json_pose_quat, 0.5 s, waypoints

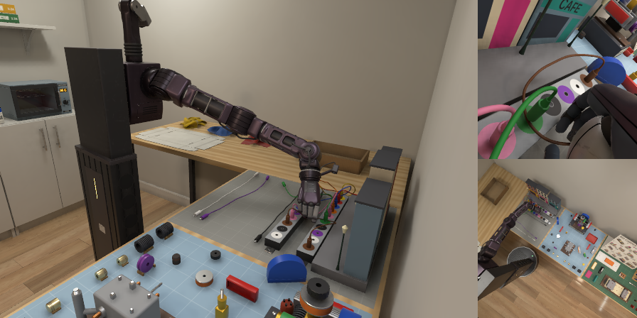R 122 -760 24, 3 -8 -100, -90 -44 0, 8, tips 15 25 90, 15 54 92, 6 37 63, -9 33 55, -18 33 50. Base. Camera -612 -1045 490, 74 58 -35, 63 -78 3
{"arm": {"position": [0.122, -0.760, 0.024], "rotation": [0.024, 0.848, -0.528, 0.035], "gripper": 0.008, "thumb": [0.015, 0.025, 0.090], "index": [0.015, 0.054, 0.092], "middle": [0.006, 0.037, 0.063], "ring": [-0.009, 0.033, 0.055], "little": [-0.018, 0.033, 0.050]}, "base": [0.000, 0.000, 0.000]}

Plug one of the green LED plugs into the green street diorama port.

{"arm": {"position": [0.123, -0.759, 0.025], "rotation": [0.025, 0.852, -0.522, 0.038], "gripper": 0.000, "thumb": [0.015, 0.029, 0.090], "index": [0.016, 0.047, 0.092], "little": [-0.018, 0.033, 0.049]}}
